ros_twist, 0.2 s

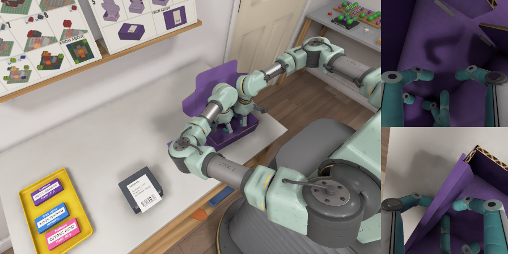R 476 -100 823, 3 -16 -99, 7 99 -16, 36, tips 0 -32 134, 19 14 131, -18 12 132. L 499 13 826, 8 -15 -99, 56 83 -8, 44, tips 0 30 133, 26 -15 133, -26 -15 132. Base. Camera 115 497 1624, 46 -37 -80, -60 -80 2

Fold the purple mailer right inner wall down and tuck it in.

right_twist: {linear: {x: 0.000, y: 0.002, z: 0.000}, angular: {x: 0.00, y: 0.00, z: 0.00}}
right_gripper: {position: 0.034}
right_thumb: {thumb_x: 0.000, thumb_y: 0.000, thumb_z: 0.000}
right_index: {index_x: 0.000, index_y: 0.000, index_z: 0.000}
right_middle: {middle_x: 0.000, middle_y: 0.000, middle_z: 0.000}
left_twist: {linear: {x: -0.002, y: -0.001, z: -0.092}, angular: {x: 0.00, y: 0.00, z: 0.00}}
left_gripper: {position: 0.044}
left_thumb: {thumb_x: 0.000, thumb_y: 0.000, thumb_z: 0.000}
left_index: {index_x: 0.000, index_y: 0.000, index_z: 0.000}
left_middle: {middle_x: 0.000, middle_y: 0.000, middle_z: 0.000}
cmd_vel: {linear: {x: 0.000, y: 0.000}, angular: {z: 0.00}}
